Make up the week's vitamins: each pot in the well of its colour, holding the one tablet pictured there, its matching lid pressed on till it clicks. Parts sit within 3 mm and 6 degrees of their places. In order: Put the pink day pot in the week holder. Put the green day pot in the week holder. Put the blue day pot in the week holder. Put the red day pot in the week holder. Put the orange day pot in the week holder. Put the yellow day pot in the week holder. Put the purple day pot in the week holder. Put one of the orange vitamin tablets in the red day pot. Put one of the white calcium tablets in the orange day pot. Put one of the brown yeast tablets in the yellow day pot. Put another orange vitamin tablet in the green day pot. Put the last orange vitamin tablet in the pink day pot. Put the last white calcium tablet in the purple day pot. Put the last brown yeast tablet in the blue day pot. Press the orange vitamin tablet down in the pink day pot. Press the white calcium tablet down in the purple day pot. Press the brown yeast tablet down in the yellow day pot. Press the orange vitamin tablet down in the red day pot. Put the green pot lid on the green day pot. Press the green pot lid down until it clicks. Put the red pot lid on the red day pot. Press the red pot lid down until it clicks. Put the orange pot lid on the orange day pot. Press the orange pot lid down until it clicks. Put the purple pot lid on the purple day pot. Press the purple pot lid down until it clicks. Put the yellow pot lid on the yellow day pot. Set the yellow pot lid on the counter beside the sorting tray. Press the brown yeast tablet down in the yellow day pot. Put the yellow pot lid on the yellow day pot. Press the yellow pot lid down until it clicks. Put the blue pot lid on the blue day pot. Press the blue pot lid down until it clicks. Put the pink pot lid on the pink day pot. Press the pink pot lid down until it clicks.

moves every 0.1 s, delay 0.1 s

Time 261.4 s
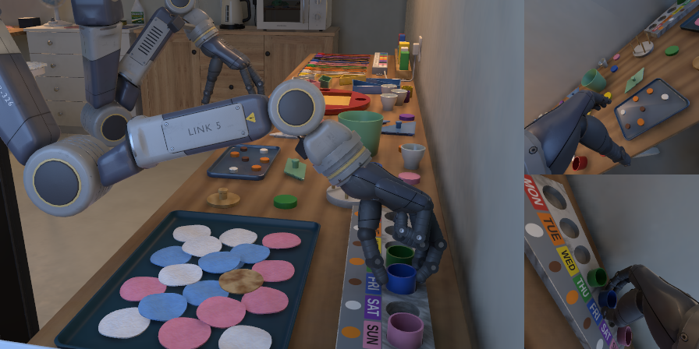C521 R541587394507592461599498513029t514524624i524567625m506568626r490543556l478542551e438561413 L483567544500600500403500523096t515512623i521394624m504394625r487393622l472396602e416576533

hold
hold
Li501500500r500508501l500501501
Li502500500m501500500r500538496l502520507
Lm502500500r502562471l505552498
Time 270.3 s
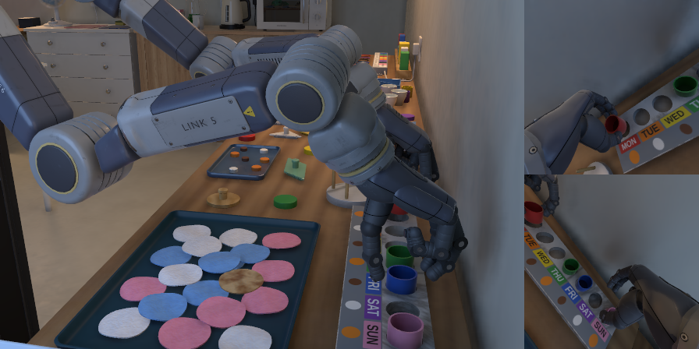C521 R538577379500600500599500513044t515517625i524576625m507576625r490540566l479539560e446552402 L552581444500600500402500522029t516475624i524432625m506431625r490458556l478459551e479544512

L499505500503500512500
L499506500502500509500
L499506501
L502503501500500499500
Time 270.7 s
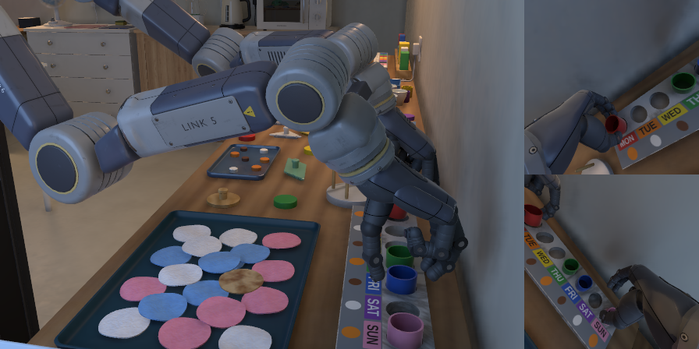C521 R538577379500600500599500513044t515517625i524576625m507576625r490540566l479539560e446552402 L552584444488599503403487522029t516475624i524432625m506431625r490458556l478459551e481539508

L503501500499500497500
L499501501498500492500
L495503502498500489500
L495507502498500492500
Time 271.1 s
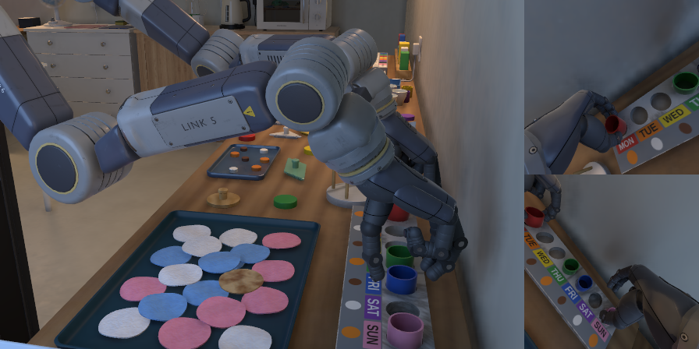C521 R538577379500600500599500513044t515517625i524576625m507576625r490540566l479539560e445552402 L553585444493600502403493522029t515476624i524432625m506431625r490458556l478459551e480541509

L496509501499500496500
L497506501
hold
hold
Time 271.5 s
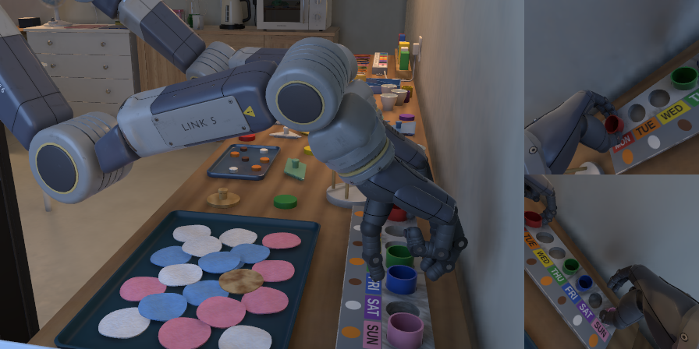C521 R538577379500600500599500513044t515517625i524576625m507576625r490540566l479539560e446552402 L552588444501600500402501522029t515475624i524432625m506431625r490458556l478459551e477546512

L499501501500500500500t501490498i500505499m499504499
L499500501t500497500i500502500m500502500
L499499501t500501500i500499500m500499500e503497501
L499496501t500502500i499498500m501498500
L499487501t500503500i500497500m500497500
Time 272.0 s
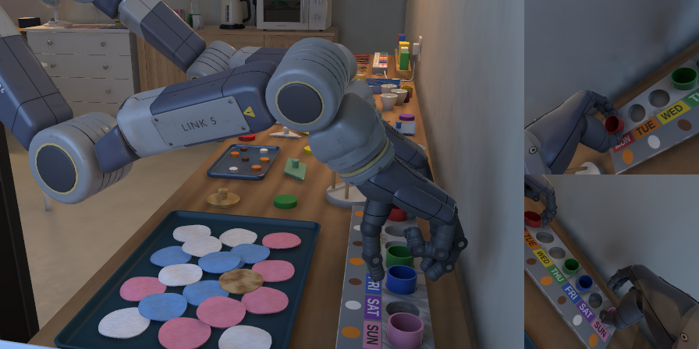C521 R538577379500600500599500513044t515517625i524576625m507576625r490540566l479539560e446552402 L552588444501600500402501522031t515476624i524432626m506430625r490458556l478459551e477546513

L498477503t500504500i500496500m500496500
L495473515t500505500i500493500m500495500r500501502l500500503
L492474530500499500500t500502500i500496500m500497500r500502506l500501503
L488482542500498500500t500502500i500497500m500498500r500500505l501502506
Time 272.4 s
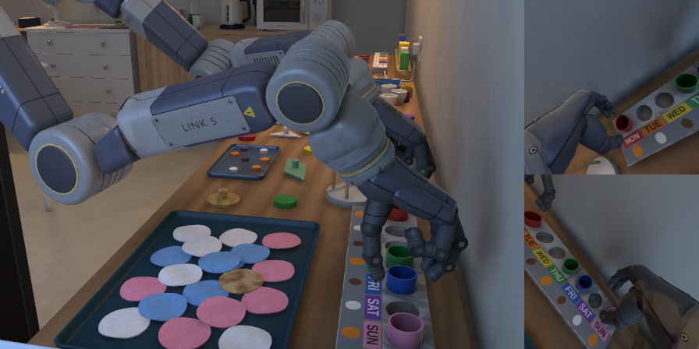C521 R538577379500600500599500513044t515517625i524576625m507576625r490540566l479539560e446552402 L551578448502600500402502522042t515481624i524425626m506425625r490458558l478459553e478545515

L486490548500498501500r500501503
L485494550500499501500r500500502l500500503e486516534
L485495551500499500500r500500502l500500502e483515533
L485497551r500500502l500500502e480515529
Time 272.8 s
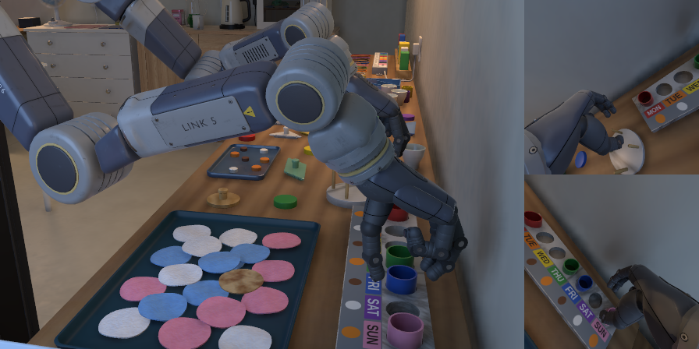C521 R538577379500600500599500513044t515517625i524576625m507576625r490540566l479539560e446552402 L545574469502600500402502519044t515483624i524423626m506424625r490459563l479460558e473552529

L486498551501498501500r500500502
L486498551r500500502
L485498551500499501500
L485498551500499500500r500501501
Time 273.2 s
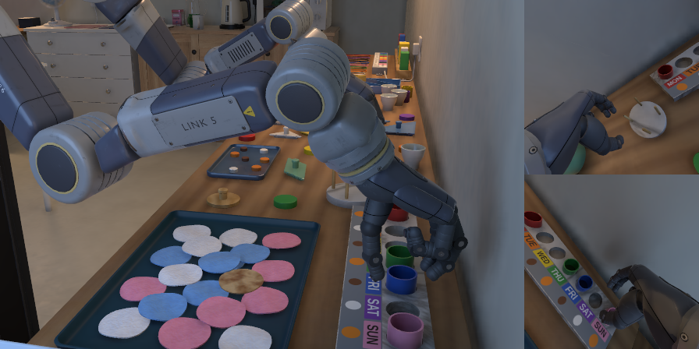C521 R538577379500600500599500513044t515517625i524576625m507576625r490540566l479539560e446552402 L539573492501600500401501517044t515483624i524423626m506424625r490459565l479461559e463559541

L486498550500499500500
L485499550e477508515
L485500550501499501500e477507514
L486500550501498500500e478506510
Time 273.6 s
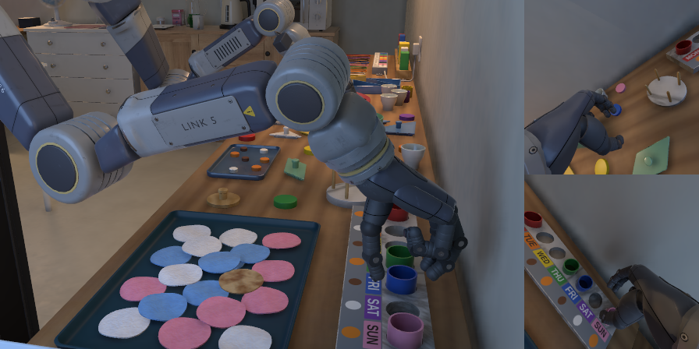C521 R538577379500600500599500513044t515517625i524576625m507576625r490540566l479539560e446552402 L533572515501600500401501516044t515483624i524423626m506424625r490460566l479461559e451565549

L486500550500498500500
L485500550
L485500550
L486500550500499501500
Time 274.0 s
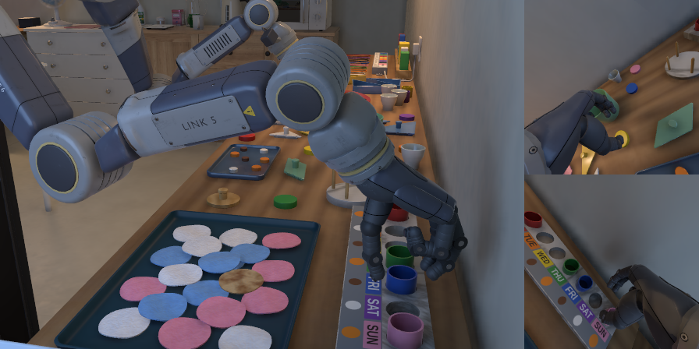C521 R538577379500600500599500513044t515517625i524576625m507576625r490540566l479539560e446552402 L527572538501600500401501514044t515483624i524423626m506424625r490460566l479461559e441568552

L486500550500498501500
L486501550
L485501550501499500500e490497511
L485501550e491496513
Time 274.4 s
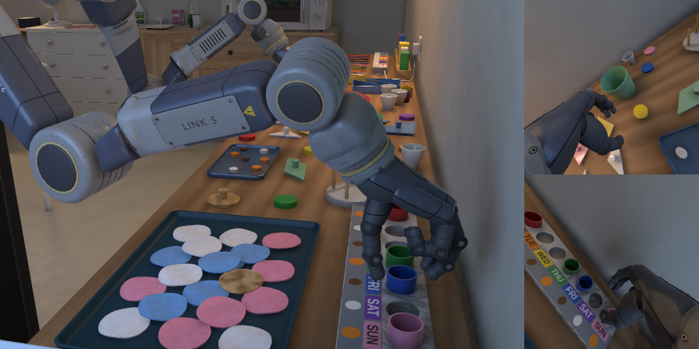C521 R538577379500600500599500513044t515517625i524576625m507576625r490540566l479539560e446552402 L521573560500600500401501512044t515483624i524423626m506424625r490460566l479461559e435568555

L485501550500498500500e494495513
L485502550
L486502550
L486502550501499500500
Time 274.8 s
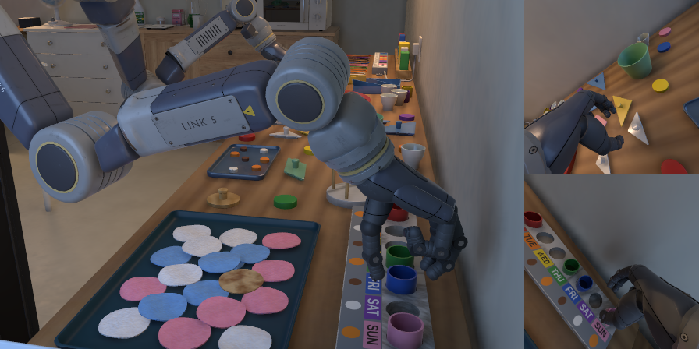C521 R538577379500600500599500513044t515517625i524576625m507576625r490540566l479539560e446552402 L515574583500600500400500510044t515483624i524423626m506424625r490460566l479461559e432566561

L485502550501498500500
L485503550500498500500
L485504549
L486505547500499500500
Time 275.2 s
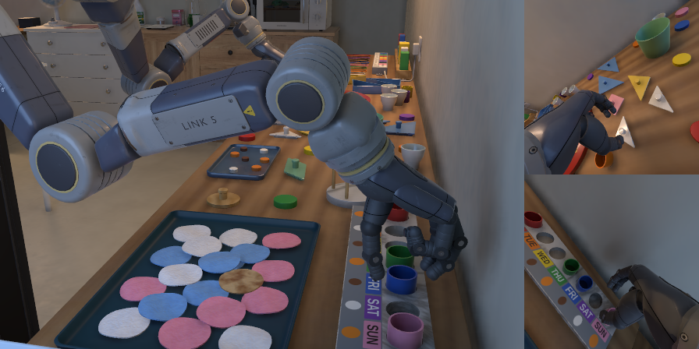C521 R538577379500600500599500513044t515517625i524576625m507576625r490540566l479539560e446552402 L509576606500600500400500508044t515483624i524423626m506424625r490460566l479461559e431562568

L487505544501498500500e497486519
L490506535501498500500
L492506524
L495503511501499500500
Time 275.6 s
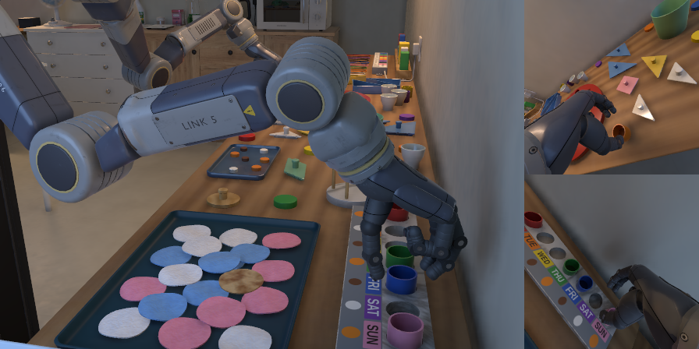C521 R538577379500600500599500513044t515517625i524576625m507576625r490540566l479539560e446552402 L504579623500600499400500506044t515483624i524423626m506424625r490460566l479461559e430556576

L498500502
hold
L499499499
hold
hold
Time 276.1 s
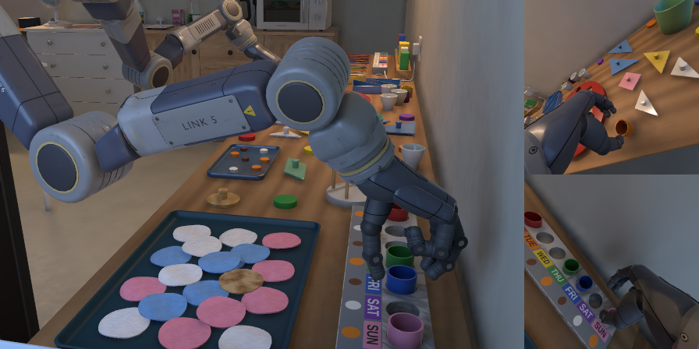C521 R538577379500600500599500513044t515517625i524576625m507576625r490540566l479539560e446552402 L504579625500600500400500505044t515483624i524423626m506424625r490460566l479461559e430555577

hold
L499499498
hold
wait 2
L499512500
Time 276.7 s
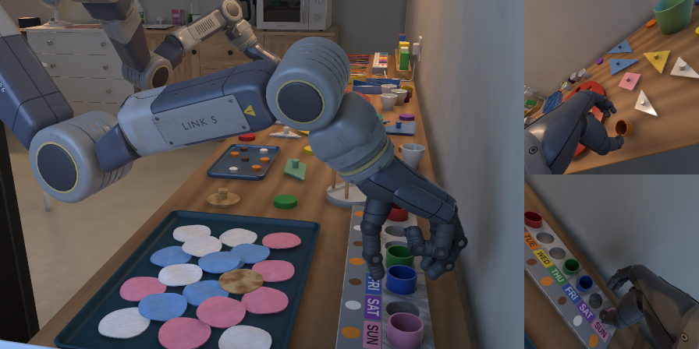C521 R538577379500600500599500513044t515517625i524576625m507576625r490540566l479539560e446552402 L504579625500600500400500505044t515483624i524423626m506424625r490460566l479461559e430556576

L500525501
L500524501
L499514500t500496500i500505500m500504500
L499507499t500495500i500506500m500505500
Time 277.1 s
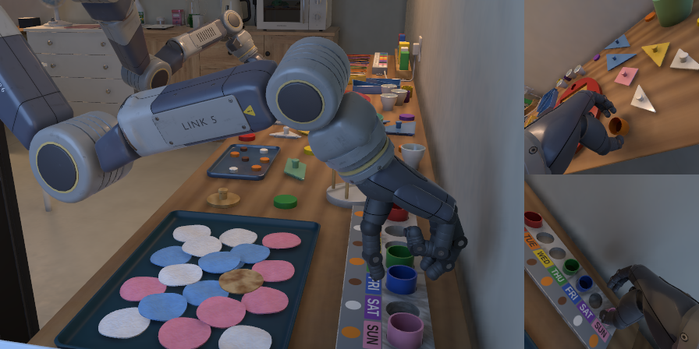C521 R538577379500600500599500513044t515517625i524576625m507576625r490540566l479539560e446552402 L504588626500600500400500505044t515483624i524423626m506424625r490460566l479461559e430557574

Lt500495500i500506500m500505500
Lt500496500i500506500m500505500
L499499500t500496500i500506500m500505500
Lt500501500i500507500m500505500
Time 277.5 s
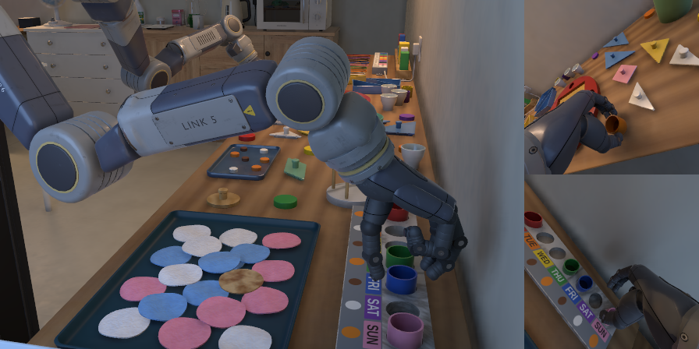C521 R538577379500600500599500513044t515517625i524576625m507576625r490540566l479539560e446552402 L504590625500600500400500505032t515478624i524431626m506430625r490460566l479461559e430558574

L499498499t500497499i499502499m500501499
L499491497t500491498i499503498m500502498r500500498l500500499
L500482493500501500500t501484497i499504498m500503498r500500497l500500497
L504476481500502500500i499506499m500505499r500500497l501500497
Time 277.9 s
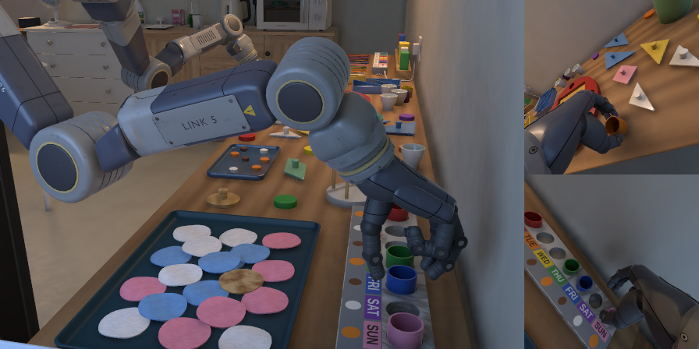C521 R538577379500600500599500513044t515517625i524576625m507576625r490540566l479539560e446552402 L504589625500600500400500505031t515479624i524433626m506432625r490460566l479461559e430558574

L507474467500503500500r500500497
L509477457500503500500t501488497i499508498m500506498r500500497l501499498
L510481452499503500500r500500497l500500498
L511485450499503500500r500500497l500500498e501508488
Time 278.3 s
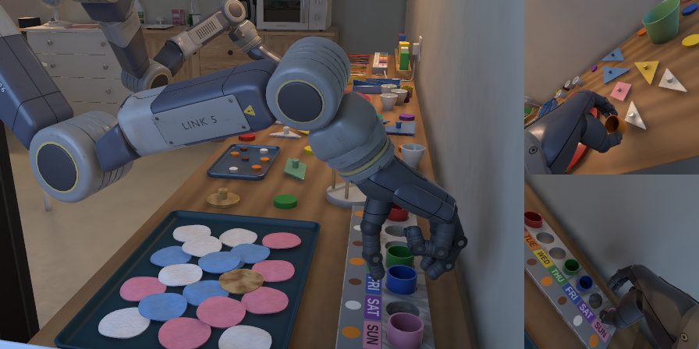C521 R538577379500600500599500513044t515517625i524576625m507576625r490540566l479539560e446552402 L507578612500600501400500509029t515476624i524432626m506431625r490460561l479460556e431560571

L512487449i499507498r500499497l500500498
L511489449500502500500
L511491449500503500500r500499498l500499498
L512492449499503500500
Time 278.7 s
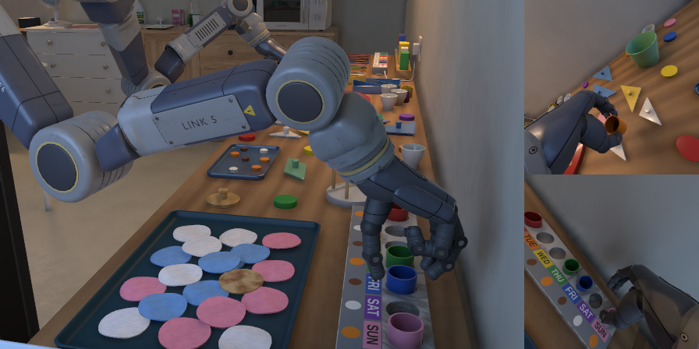C521 R538577379500600500599500513044t515517625i524576625m507576625r490540566l479539560e446552402 L512572590500600501401500512029t515476624i524433625m506432625r490459558l479460553e432564565

L512492449499503500500
L511493449r499499499l500499499
L511494449500502500500e508502493
L511495448500503500500e509500494
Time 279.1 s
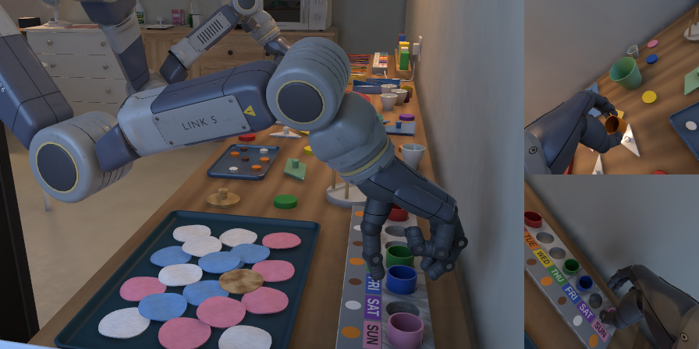C521 R538577379500600500599500513044t515517625i524576625m507576625r490540566l479539560e446552402 L518569567500600500401500516029t515476624i524433625m506432625r490459557l478459552e435566559

L511495449r500498499e512500493
L512496449499502499500e515499493
L512497449499503499500
L511497448500503500500
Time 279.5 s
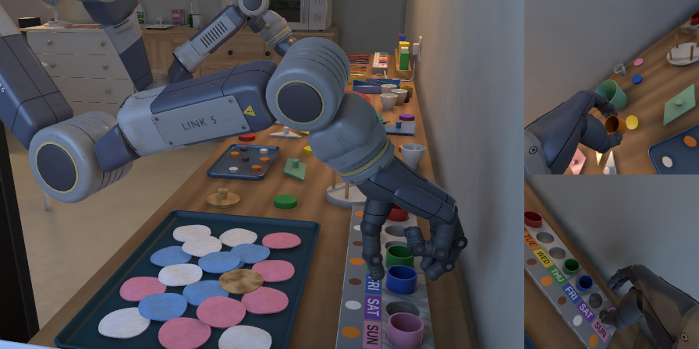C521 R538577379500600500599500513044t515517625i524576625m507576625r490540566l479539560e446552402 L523567544500600500402500519029t515476624i524433625m506432625r490457556l478458551e440566556

L511497448500502500500
L512498449500502500500
L512499449500502499500
L512499449500502499500
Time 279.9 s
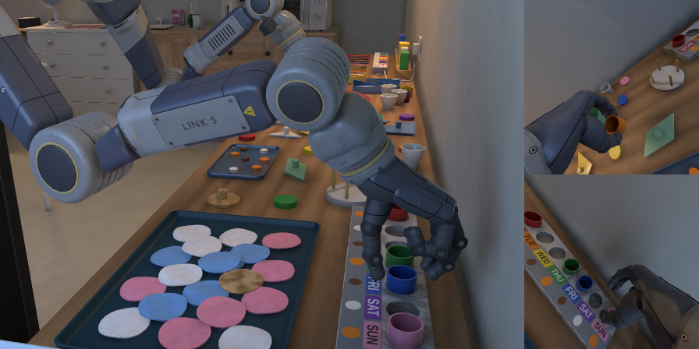C521 R538577379500600500599500513044t515517625i524576625m507576625r490540566l479539560e446552402 L529567521499600500403499523029t515476624i524433625m506432625r490457556l478458551e449564552

L511499449499503500500e526489489
L511500449e527487487
L511501449500502499500
L511501449500503499500
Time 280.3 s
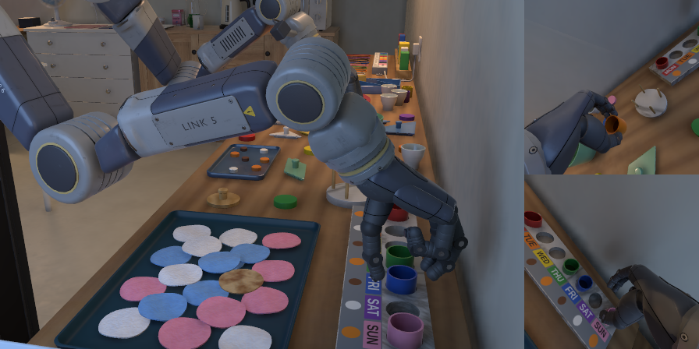C521 R538577379500600500599500513044t515517625i524576625m507576625r490540566l479539560e446552402 L533567500500600500404500526029t515476624i524433625m506432625r490457556l478458551e461560547

L512501449
L512503450500502500500
L511504449500503500500
L511504449499503499500
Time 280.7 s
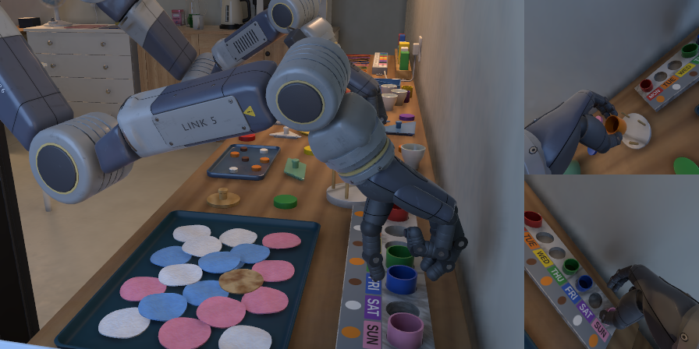C521 R538577379500600500599500513044t515517625i524576625m507576625r490540566l479539560e446552402 L540568474499600501405499530029t515476624i524433625m506432625r490457556l478458551e471554536

L511506450499502499500e517482471
L511508451499502499500
L512510452499503499500
L511514454500503500500
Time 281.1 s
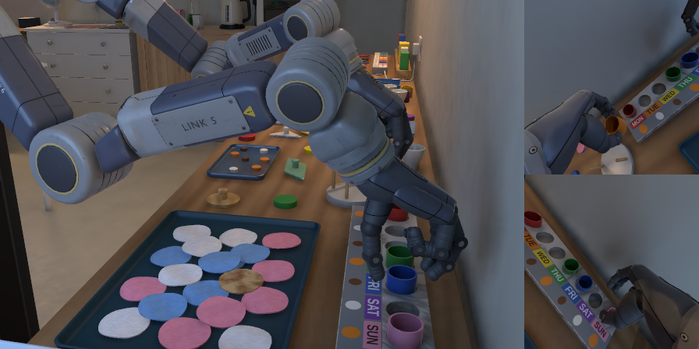C521 R538577379500600500599500513044t515517625i524576625m507576625r490540566l479539560e446552402 L545571451500600500406500534029t515476624i524433625m506432625r490457556l478458551e478546522

L509517458500503500500
L506518470
L504517484499502499500
L502511496
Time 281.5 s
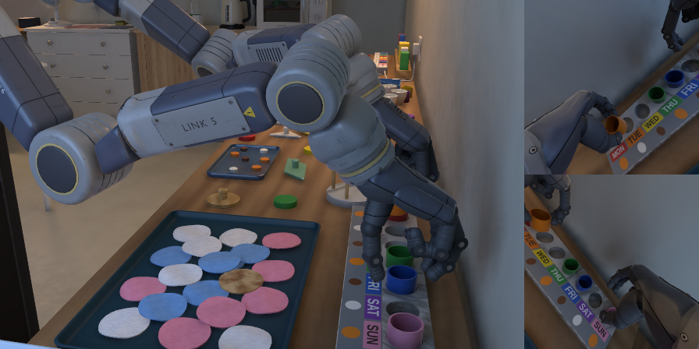C521 R538577379500600500599500513044t515517625i524576625m507576625r490540566l479539560e446552402 L549578433499600501407499537029t515476624i524433625m507432625r490457556l478458551e480540507

L500503501t502487498
L499500502
hold
hold
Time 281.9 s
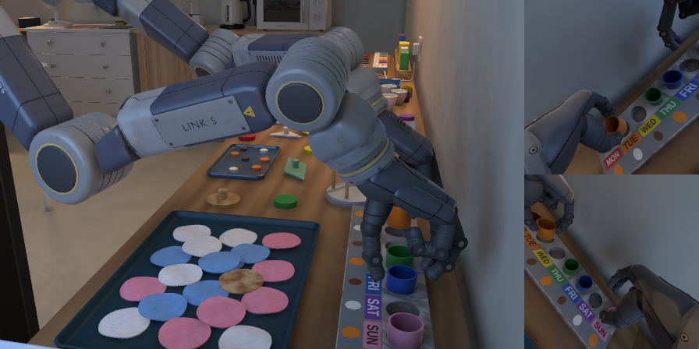C521 R538577379500600500599500513044t515517625i524576625m507576625r490540566l479539560e446552402 L549581431500600500408500539029t516476624i524433625m506432625r490457556l478458551e480540506

hold
hold
L500499503
hold
hold
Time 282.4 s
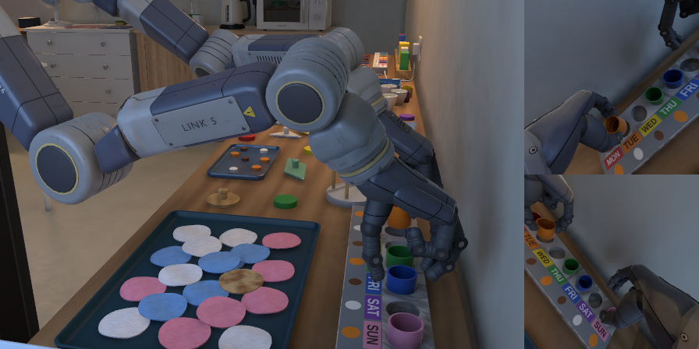C521 R538577379500600500599500513044t515517625i524576625m507576625r490540566l479539560e446552402 L550581432500600500408500539029t516476625i524433625m506432625r490457556l478458551e480540506

hold
L500503500503500507500
L500506499506500514500
L499505498504500511500
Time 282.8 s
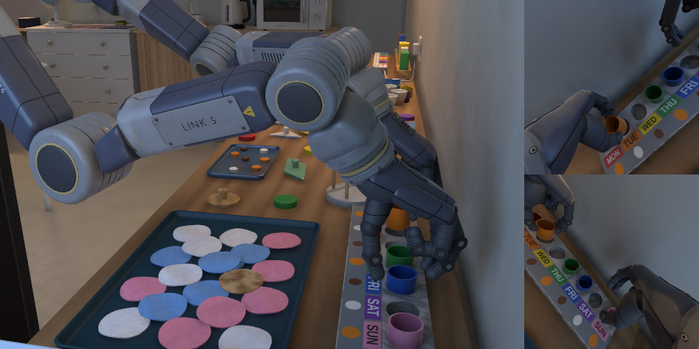C521 R538577379500600500599500513044t515517625i524576625m507576625r490540566l479539560e446552402 L550583432492600503408492538029t516476625i524433625m506432625r490457556l478458551e480538504

L499505500502500504500
L502503501
L503501500499500498500
L499501501497500493500
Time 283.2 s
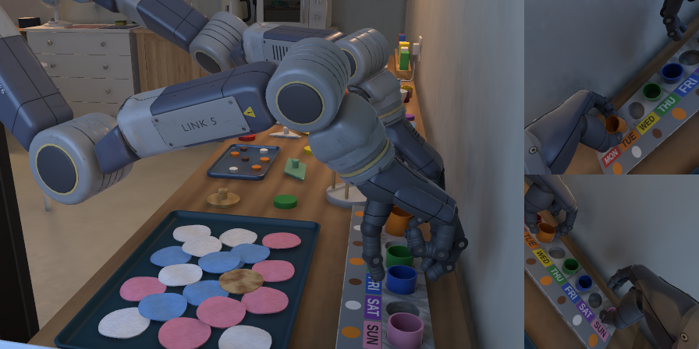C521 R538577379500600500599500513044t515517625i524576625m507576625r490540566l479539560e446552402 L550585431486599506409485538029t516476625i524433625m506432625r490457556l478458551e481532497

L495504503496500490500
L495507503496500492500t501487496m499504499
L496509502498500496500
L497505501
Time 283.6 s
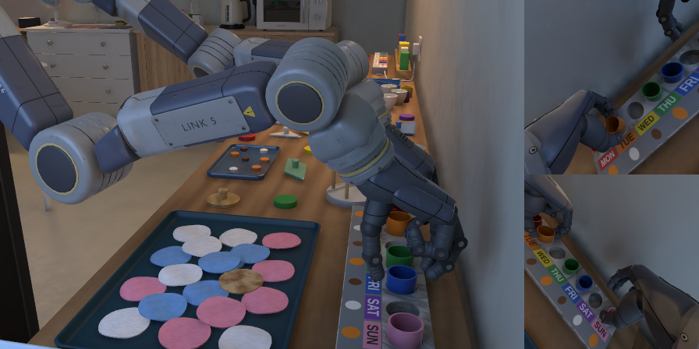C521 R538577379500600500599500513044t515517625i524576625m507576625r490540566l479539560e446552402 L550587431497600501408497539029t516476624i524433625m506432625r490457556l478458551e479539504

hold
L499501501500500500500
hold
R499498501 Lt500490498i499505499m500503499
R497491501 L499500501t500497500i500502500m500501500
